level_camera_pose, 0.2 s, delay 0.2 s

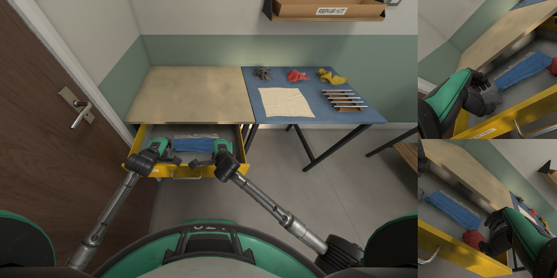R 35 542 318, -1 97 23, 0 -23 97, 40, tips 15 19 124, 21 74 125, 4 74 125, -13 74 122, -27 76 109. L -185 541 326, 1 97 22, 0 22 -97, 40, tips 15 -20 124, 22 -74 125, 4 -74 126, -13 -75 122, -27 -76 109. Base. Head 0 50. Camera 1354, 0 81 59, 100 0 0
R509636330499597523500477597040t500500500i500500500m500500500r500500500l500500500 L454635331501597522500522403040t500500500i500500500m500500500r500500500l500500500 B500500500 E500500

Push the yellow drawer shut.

R513637321496595531492469595031t500506500i500495500m500495500r500492500l500494500 L454635331501597522500522403039
